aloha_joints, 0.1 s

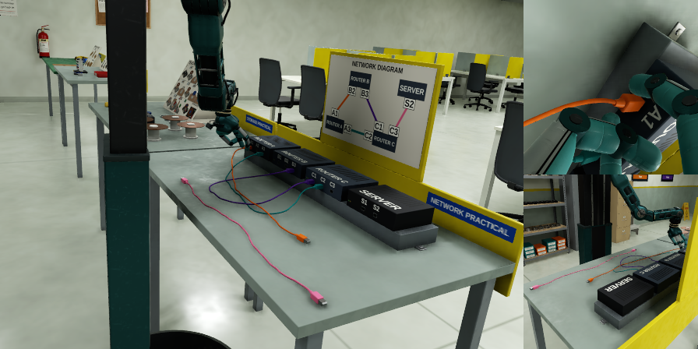R joints -68 27 69 4 -99 58, 327 431 925, 57 10 -82, 80 15 58, 38, tips 0 30 106, 24 14 156, -22 13 155. Torso joints 812. Base. Camera -152 -1222 1369, 31 90 -30, 95 -31 7
[-1.179, 0.479, 1.206, 0.069, -1.733, 1.010, 0.26, 0.000, 0.030, 0.106, 0.024, 0.014, 0.156, -0.022, 0.013, 0.155, 0.812, 0.000, 0.000, 0.000]

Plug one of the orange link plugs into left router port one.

[-1.184, 0.468, 1.222, 0.067, -1.730, 1.006, 0.27, 0.000, 0.030, 0.106, 0.026, 0.015, 0.155, -0.023, 0.014, 0.153, 0.812, 0.000, 0.000, 0.000]
